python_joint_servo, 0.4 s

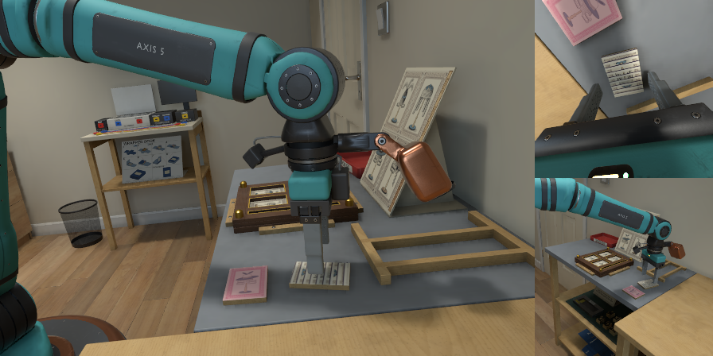R joints 10 15 94 0 72 -4, 782 -120 46, 0 1 -100, 10 100 1, 72. Camera 801 -584 293, -16 95 -28, 99 14 -11
arm.servo_j([0.166, 0.257, 1.635, 0.005, 1.252, -0.070])
arm.gripper.move(0.072)

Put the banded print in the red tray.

arm.servo_j([0.163, 0.256, 1.637, 0.005, 1.250, -0.066])
